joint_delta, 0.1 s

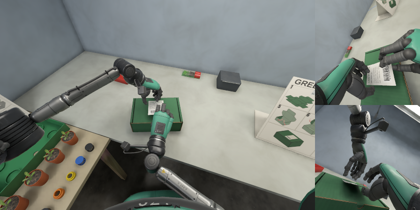R joints -1 11 -51 104 -91 -67 98, 448 -33 126, 84 -13 -53, 49 -26 83, 19, tips 15 29 124, 24 63 126, 6 63 125, -10 41 66, -22 39 60. L joints 61 27 -65 86 66 -63 -14, 519 1 124, -1 7 -100, -44 90 7, 42, tips 15 -18 124, 21 -75 126, 4 -76 125, -13 -76 122, -27 -78 109. Torso joints 305. Base. Head -3 46. Camera 108 -4 576, 64 -4 -76, -5 -100 0

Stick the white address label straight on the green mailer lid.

R503500500487498501512499t499501500i500500500m500500500r500500500l500500500 L498500499499499502499501t500500500i501500499m500501500r500499500l500500500 B500500500
